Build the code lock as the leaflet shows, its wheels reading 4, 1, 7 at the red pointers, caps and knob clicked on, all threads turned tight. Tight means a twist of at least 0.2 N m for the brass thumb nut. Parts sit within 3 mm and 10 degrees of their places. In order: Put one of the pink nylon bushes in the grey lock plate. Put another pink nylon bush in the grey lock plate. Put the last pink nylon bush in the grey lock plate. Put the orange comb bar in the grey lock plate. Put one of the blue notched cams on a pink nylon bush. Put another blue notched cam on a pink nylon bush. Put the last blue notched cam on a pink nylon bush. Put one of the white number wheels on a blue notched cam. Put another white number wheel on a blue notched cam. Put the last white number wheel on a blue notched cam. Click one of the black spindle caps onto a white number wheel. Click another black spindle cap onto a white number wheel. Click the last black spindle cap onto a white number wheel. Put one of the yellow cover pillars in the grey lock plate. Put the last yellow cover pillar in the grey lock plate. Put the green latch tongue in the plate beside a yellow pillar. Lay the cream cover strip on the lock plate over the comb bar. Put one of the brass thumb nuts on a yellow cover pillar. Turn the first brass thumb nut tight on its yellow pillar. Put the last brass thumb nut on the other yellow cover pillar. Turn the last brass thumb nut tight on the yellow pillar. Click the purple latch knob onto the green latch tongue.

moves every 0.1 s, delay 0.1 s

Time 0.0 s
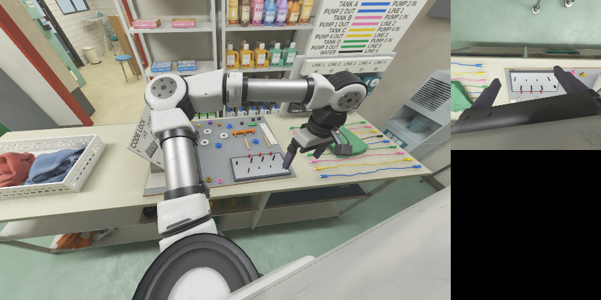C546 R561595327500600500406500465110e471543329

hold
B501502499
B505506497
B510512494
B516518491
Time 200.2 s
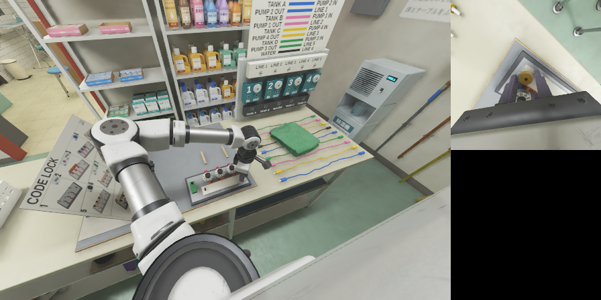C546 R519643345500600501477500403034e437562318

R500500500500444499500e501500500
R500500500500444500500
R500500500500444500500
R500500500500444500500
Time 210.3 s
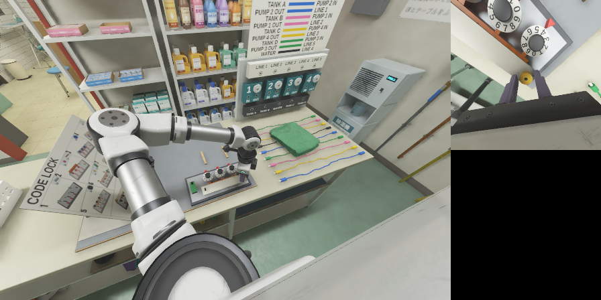C546 R520644345500600500528500596026e439556318

hold
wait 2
R500499500500513500500
R500499500500527500500
R500499500500540500500
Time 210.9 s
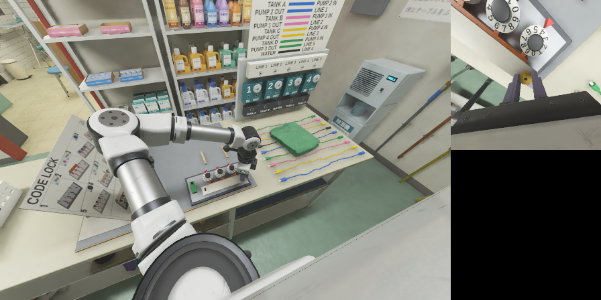C546 R519644345500600500534500594023e439556317

R500499500500548500500
R500499500500552500500
R500499500500553500500
R500499500500553500500
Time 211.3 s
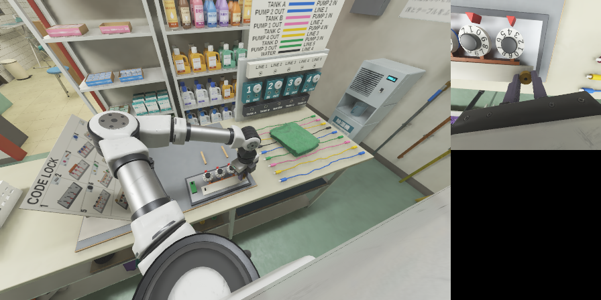C546 R519644345500600500584500554023e438558317

R500499500500553500500
R500499500500553500500
R500499500500553500500
R501499500500553500500
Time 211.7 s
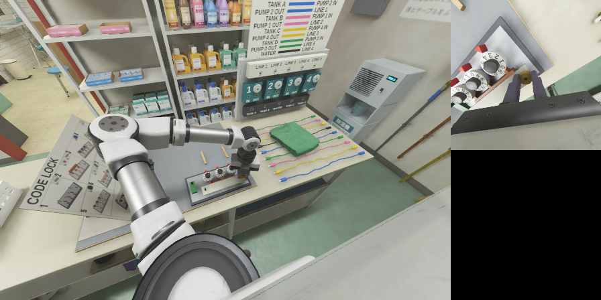C546 R519644345500600500598500479023e437559317

R501499500500553500500
R501499500500553500500
R501499500500553500500
R501499500500553500500
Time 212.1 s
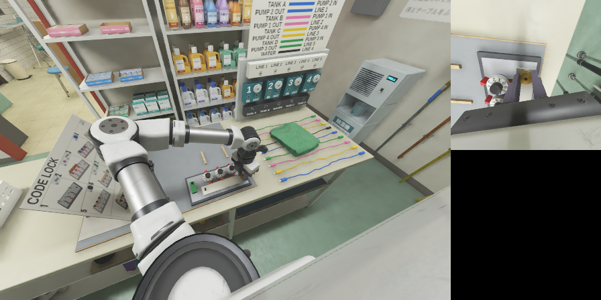C546 R519644345500600500556500417023e437561317

R501499500500553500500
R501499500500553500500
R501499500500553500500
R501499500500554500500
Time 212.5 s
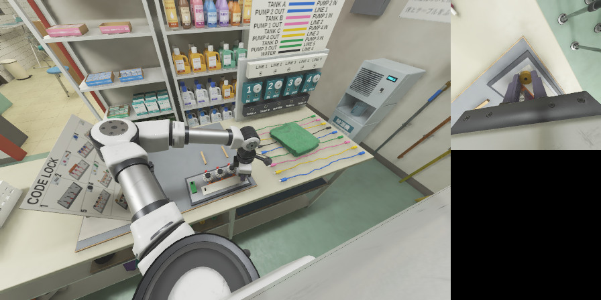C546 R519644345500600500482500402023e436562317

R501499499500554500500
R501499499500553500500
R501499499500552500500
R501499499500545500500
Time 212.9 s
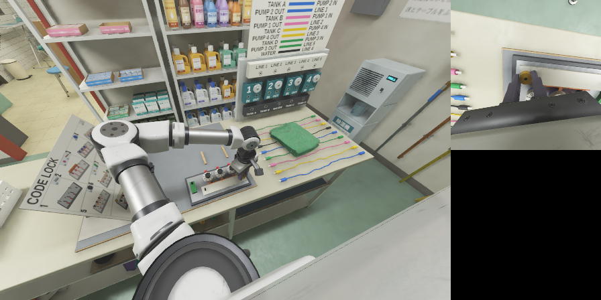C546 R519644345500600500418500442023e436563317

R501499499500536500500
R500499500500521500500
R500499500500509500500
hold
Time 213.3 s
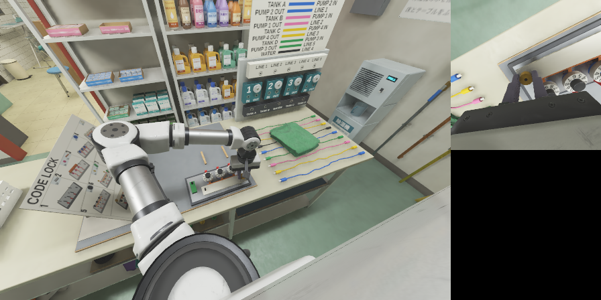C546 R519644345500600500401500488025e436564317

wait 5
R500498501
hold
hold
R501498500501512500500
R501498500501525500500
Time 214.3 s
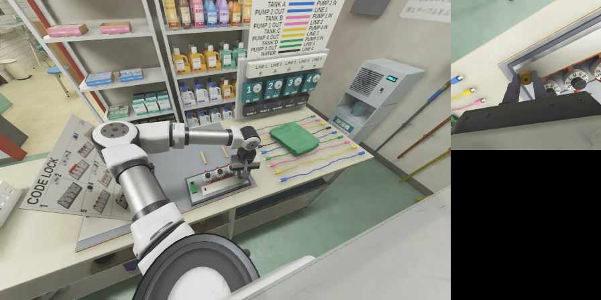C546 R519644345500600500401500490025e436564317

R501498500500538500500
R500499500500544500500
R501499500500541500500
R500499500500533500500
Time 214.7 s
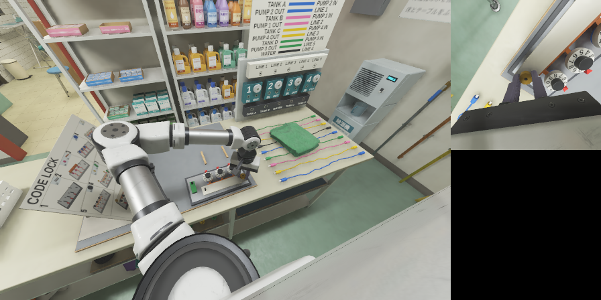C546 R519643345500600500407500537024e436564317

R501499500500520500500
hold
hold
R500500499500501500513
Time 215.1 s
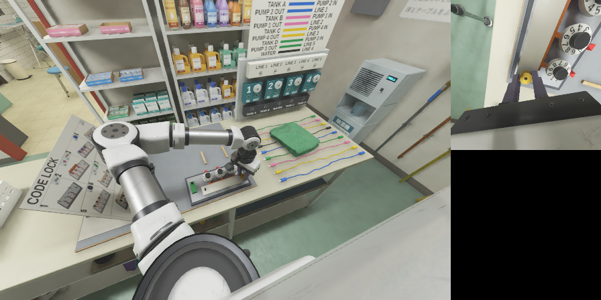C546 R519643345500600501422500563025e436565317

hold
hold
hold
hold
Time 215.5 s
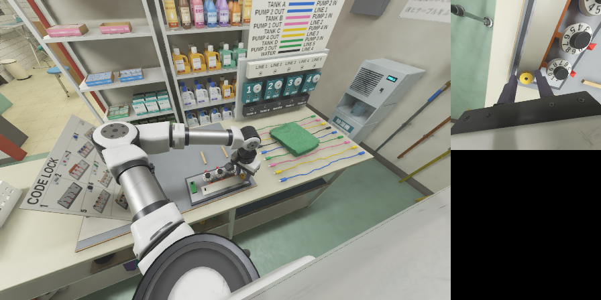C546 R519643345500600501423500563038e436565317

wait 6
R500501501
hold
R500500500
hold
R499498500500499500500
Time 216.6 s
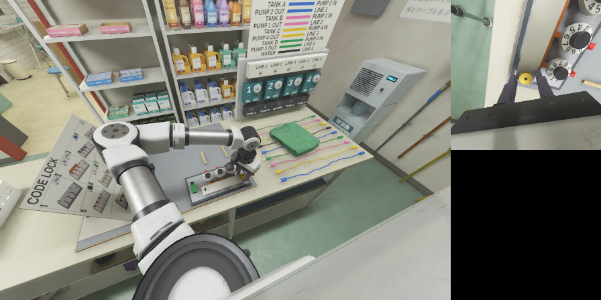C546 R519644345500600501423500564038e436565317

R495487498500497500500
R488477495500493500500e488490487
R475479489500486500500
R464488485499480500500
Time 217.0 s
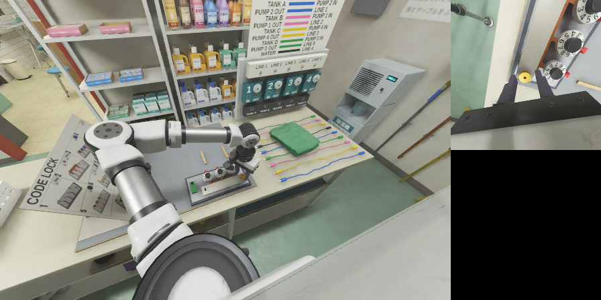C546 R517638344500600501420500560038e433562315

R459495483499477500500
R458498482500476500500
R459499482500476500500
R459500482499477500500
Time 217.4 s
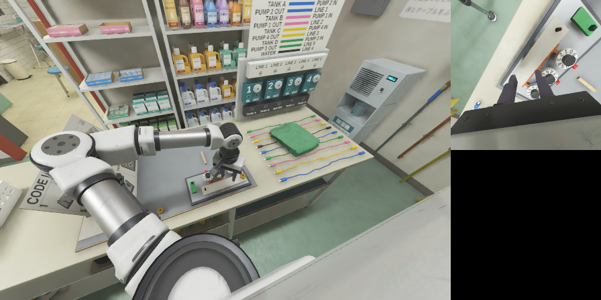C546 R501635337500600501405500531038e420559300

R458500483499477500500
R458500483500476500500
R459500482500476500500
R459500482499477500500
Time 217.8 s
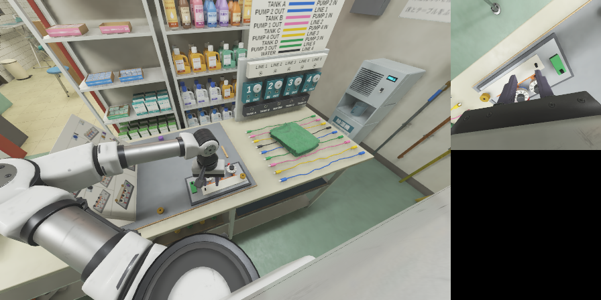C546 R483635330500600500400501497038e410557280

R458500483499477501500
R458500483500477501500
R459500483500476500500
R459500483500476500500
